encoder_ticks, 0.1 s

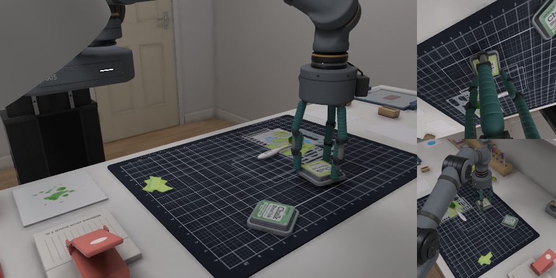R joints -34 -1 70 49 -20 72 -5, 608 371 37, 1 0 -100, 32 -95 0, 72. Torso joints 768. Camera 1000 -172 352, -77 52 -37, 57 82 -3
1665,2041,2839,2608,1823,2862,1997,72,768

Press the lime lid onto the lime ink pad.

1665,2042,2852,2606,1827,2849,2001,58,768
